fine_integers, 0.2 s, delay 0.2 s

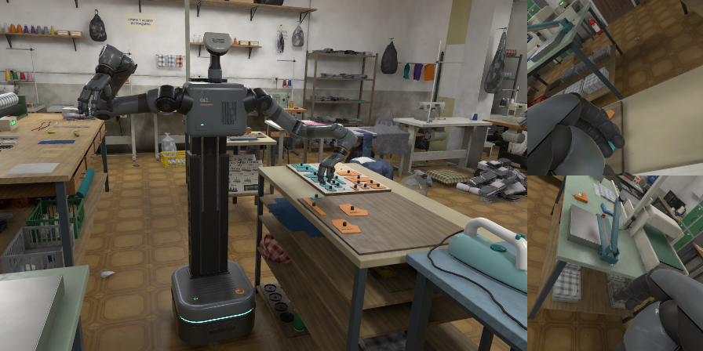R 331 -490 399, 0 0 -100, 82 -57 0, 96, tips 17 -13 122, 29 106 123, 6 107 125, -18 107 121. L 361 457 75, 0 -1 -100, -33 94 -1, 28, tips 17 -25 123, 26 -69 124, 6 -69 124, -13 -40 67. Base. Camera 1869 -411 583, -90 33 -28, 34 94 4
33106,-49018,39867,-27839,-14525,-28,9600,1685,-1270,12194,2906,10596,12349,560,10700,12461,-1797,10679,12108,36098,45711,7480,5238,-30923,197,2756,1720,-2471,12307,2552,-6885,12441,560,-6869,12421,-1310,-4027,6680,0,0,0

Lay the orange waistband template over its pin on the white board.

33109,-49028,39860,-27834,-14522,-26,9600,1682,-1266,12195,2905,10593,12350,560,10697,12462,-1797,10676,12109,43689,38758,7552,1661,-31345,195,2741,1722,-2408,12304,2556,-6973,12439,560,-6929,12423,-1312,-3974,6694,3,0,-2
